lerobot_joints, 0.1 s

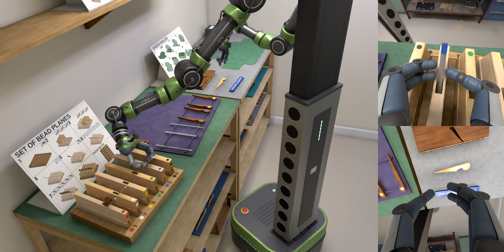R joints -11 17 91 43 -107 88, 553 -53 173, 11 5 -99, 41 -91 0, 24, tips 0 -21 145, 12 20 146, -12 20 146. L joints 70 37 39 -58 -84 -139, 98 736 121, -64 -40 -65, -49 87 -5, 14, tips 0 16 129, 12 -15 130, -12 -15 131. Torso joints 830. Base. Camera -856 1172 972, 69 -46 -55, -60 -80 -8
{"right_j1.pos": -10.7, "right_j2.pos": 17.1, "right_j3.pos": 91.0, "right_j4.pos": 42.6, "right_j5.pos": -106.8, "right_j6.pos": 87.6, "right_grip.pos": 19, "right_thumb_x.pos": 0.0, "right_thumb_y.pos": -21.1, "right_thumb_z.pos": 145.2, "right_index_x.pos": 11.5, "right_index_y.pos": 19.9, "right_index_z.pos": 146.4, "right_middle_x.pos": -11.5, "right_middle_y.pos": 19.8, "right_middle_z.pos": 146.5, "left_j1.pos": 70.3, "left_j2.pos": 36.7, "left_j3.pos": 38.7, "left_j4.pos": -58.3, "left_j5.pos": -84.4, "left_j6.pos": -139.4, "left_grip.pos": 11, "left_thumb_x.pos": 0.0, "left_thumb_y.pos": 16.0, "left_thumb_z.pos": 128.8, "left_index_x.pos": 11.5, "left_index_y.pos": -15.1, "left_index_z.pos": 130.4, "left_middle_x.pos": -11.5, "left_middle_y.pos": -15.4, "left_middle_z.pos": 130.9, "t1.pos": 830.0, "forward.pos": 0.0, "left.pos": 0.0, "turn_left.pos": 0.0}

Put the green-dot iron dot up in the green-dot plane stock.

{"right_j1.pos": -10.7, "right_j2.pos": 17.1, "right_j3.pos": 91.0, "right_j4.pos": 42.6, "right_j5.pos": -106.8, "right_j6.pos": 87.6, "right_grip.pos": 19, "right_thumb_x.pos": 0.0, "right_thumb_y.pos": -20.7, "right_thumb_z.pos": 145.1, "right_index_x.pos": 11.5, "right_index_y.pos": 19.7, "right_index_z.pos": 146.3, "right_middle_x.pos": -11.5, "right_middle_y.pos": 19.7, "right_middle_z.pos": 146.4, "left_j1.pos": 70.2, "left_j2.pos": 36.6, "left_j3.pos": 39.4, "left_j4.pos": -58.2, "left_j5.pos": -84.8, "left_j6.pos": -139.8, "left_grip.pos": 12, "left_thumb_x.pos": 0.0, "left_thumb_y.pos": 16.8, "left_thumb_z.pos": 129.6, "left_index_x.pos": 11.5, "left_index_y.pos": -15.8, "left_index_z.pos": 130.7, "left_middle_x.pos": -11.5, "left_middle_y.pos": -15.6, "left_middle_z.pos": 130.8, "t1.pos": 830.0, "forward.pos": 0.1, "left.pos": -0.1, "turn_left.pos": 0.0}
